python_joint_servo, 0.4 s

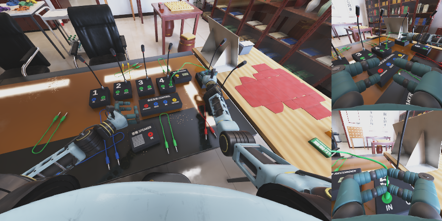R joints 37 3 -2 47 -51 -1 142, 775 -253 103, 99 -2 -10, -1 -100 5, 0, tips 19 -6 110, 19 7 110, -19 8 108, -19 -7 108. L joints -35 56 -5 141 -19 -14 148, 423 159 165, 85 -51 -17, -52 -86 0, 24, tips 19 20 109, 19 -20 109, -19 -20 109, -19 20 109. Torso joints 652. Base. Head 2 56. Camera 118 5 581, 57 2 -82, 3 -100 0
right.servo_j([0.652, 0.048, -0.038, 0.824, -0.884, -0.012, 2.473])
right.gripper.move(0.000)
right.move_thumb(0.019, -0.006, 0.110)
right.move_index(0.019, 0.007, 0.110)
right.move_middle(-0.019, 0.008, 0.108)
right.move_ring(-0.019, -0.007, 0.108)
left.servo_j([-0.612, 0.974, -0.093, 2.461, -0.327, -0.237, 2.585])
left.gripper.move(0.024)
left.move_thumb(0.019, 0.020, 0.109)
left.move_index(0.019, -0.020, 0.109)
left.move_middle(-0.019, -0.020, 0.109)
left.move_ring(-0.019, 0.020, 0.109)
torso.move(0.652)
base.move(0.000, 0.000, 0.000)
head.move(0.035, 0.971)

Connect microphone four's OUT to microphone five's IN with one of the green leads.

right.servo_j([0.649, 0.020, 0.027, 0.804, -0.915, 0.022, 2.441])
right.move_thumb(0.019, -0.003, 0.107)
right.move_index(0.019, 0.002, 0.107)
right.move_middle(-0.019, 0.005, 0.107)
right.move_ring(-0.019, -0.004, 0.107)
left.servo_j([-0.603, 0.979, -0.097, 2.460, -0.322, -0.242, 2.586])
left.move_index(0.019, -0.019, 0.110)
left.move_middle(-0.019, -0.020, 0.110)
left.move_ring(-0.019, 0.021, 0.109)
